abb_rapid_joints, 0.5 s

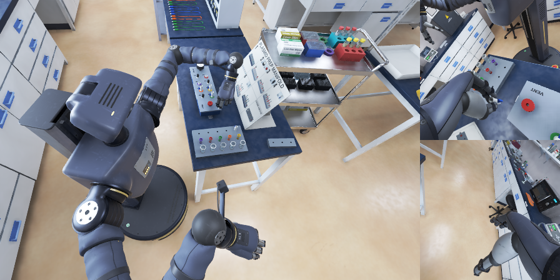R joints 105 53 -70 119 79 -98 62, 484 -200 1035, 0 0 -100, 100 0 0, 96, tips 15 -12 123, 21 106 124, 4 106 125, -13 107 122, -28 104 102. L joints -29 89 43 104 130 -96 -76, 357 399 923, 1 0 -100, 12 99 0, 4, tips 15 -35 124, 24 -55 126, 7 -53 126, -10 -41 57, -21 -41 52. Torso joints 543. Base. Camera 349 -263 1663, -1 51 -86, 98 17 9
T_ROB_R: MoveAbsJ [104.6,53.4,-70.2,118.5,79.1,-97.6,62.2], vmax, fine, tool0;
T_ROB_R: g_MoveTo 96.0;
T_ROB_R: Set_thumb [14.9,-12.0,123.1];
T_ROB_R: Set_index [21.1,105.6,124.2];
T_ROB_R: Set_middle [3.9,106.3,125.3];
T_ROB_R: Set_ring [-12.5,106.7,121.6];
T_ROB_R: Set_little [-28.1,104.4,102.2];
T_ROB_L: MoveAbsJ [-28.7,89.2,42.6,104.4,129.7,-96.4,-76.3], vmax, fine, tool0;
T_ROB_L: g_MoveTo 3.8;
T_ROB_L: Set_thumb [15.5,-34.9,124.1];
T_ROB_L: Set_index [23.7,-54.8,125.5];
T_ROB_L: Set_middle [6.5,-52.6,125.9];
T_ROB_L: Set_ring [-9.6,-41.3,57.3];
T_ROB_L: Set_little [-21.4,-40.6,52.0];
Set_torso [542.9];
Set_base [0.0,0.0,0.0];

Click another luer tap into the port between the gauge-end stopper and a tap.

T_ROB_R: MoveAbsJ [104.6,53.4,-70.2,118.6,79.1,-97.6,62.3], vmax, fine, tool0;
T_ROB_L: MoveAbsJ [-31.0,68.2,70.8,103.9,116.3,-112.9,-53.5], vmax, fine, tool0;
T_ROB_L: g_MoveTo 0.0;
T_ROB_L: Set_thumb [16.4,-49.2,119.7];
T_ROB_L: Set_index [21.7,-46.9,122.6];
T_ROB_L: Set_middle [5.4,-44.6,122.0];
T_ROB_L: Set_ring [-10.3,-42.8,55.6];
T_ROB_L: Set_little [-21.4,-41.7,50.7];
Set_base [0.1,0.0,0.0];
